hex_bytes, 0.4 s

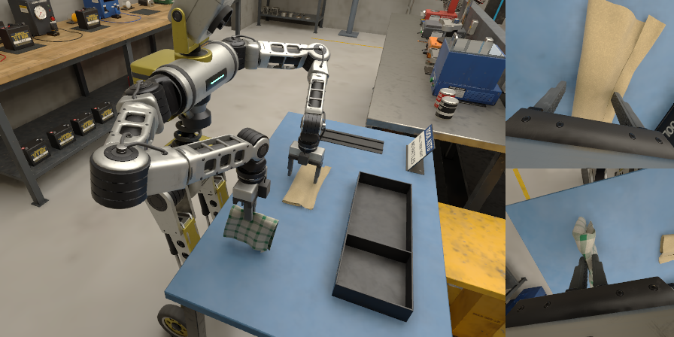R 15 583 592, 1 100 0, 35 -1 94, 10. L 204 693 897, 0 100 1, 91 0 -41, 84. Base. Camera 719, 2 60 80, 100 -4 0

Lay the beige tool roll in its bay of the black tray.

496AE56BF809757800F307E98038748058058019B2800800800
